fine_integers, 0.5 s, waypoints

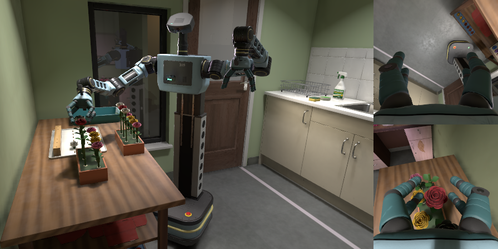R 737 -166 262, 68 48 -56, 57 -82 0, 53, tips 19 -34 131, 19 35 131, -19 34 131, -19 -34 131. L 406 451 417, 0 0 -100, 0 -100 0, 112, tips 19 66 131, 19 -66 131, -19 -66 131, -19 66 131. Base. Camera 1536 712 578, -87 -39 -29, -42 91 3
73724,-16601,26192,-24294,-7716,-12987,5296,1857,-3443,13145,1857,3473,13129,-1857,3442,13115,-1857,-3421,13127,40623,45061,41734,31415,1,-32,11170,1856,6610,13104,1857,-6607,13104,-1857,-6607,13104,-1857,6613,13102,0,0,0

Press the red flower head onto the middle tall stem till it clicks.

73694,-16693,27997,-24297,-7717,-12985,5328,1857,-3467,13146,1857,3512,13132,-1857,3495,13096,-1857,-3488,13129,40654,45077,41716,31424,0,-16,11170,1856,6610,13104,1857,-6607,13104,-1857,-6608,13104,-1857,6613,13102,12,34,0
